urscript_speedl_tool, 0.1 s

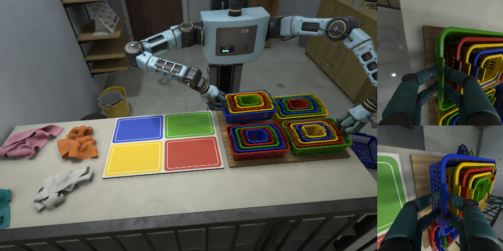R 126 692 842, 62 78 4, 78 -62 5, 0, tips 19 -5 129, 19 8 131, -19 8 131, -19 -4 129. L 635 735 689, -42 91 -3, -90 -42 -6, 0, tips 19 6 130, 19 -6 130, -19 -6 130, -19 6 130. Base. Camera 806, -4 70 72, 100 5 0

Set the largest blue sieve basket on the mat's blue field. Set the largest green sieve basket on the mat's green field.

speedl(in_tool([0.000, 0.000, 0.000, 0.00, 0.00, 0.00]), a=5) # right
rq_move(255) # right
set_thumb([0.000, 0.000, 0.000]) # right
set_index([0.000, 0.000, 0.000]) # right
set_middle([0.000, 0.000, 0.000]) # right
set_ring([0.000, 0.000, 0.000]) # right
speedl(in_tool([-0.005, 0.007, -0.012, 0.00, 0.00, 0.00]), a=5) # left
rq_move(255) # left
set_thumb([0.000, 0.000, 0.000]) # left
set_index([0.000, 0.000, 0.000]) # left
set_middle([0.000, 0.000, 0.000]) # left
set_ring([0.000, 0.000, 0.000]) # left
set_base([0.000, 0.000, 0.00])
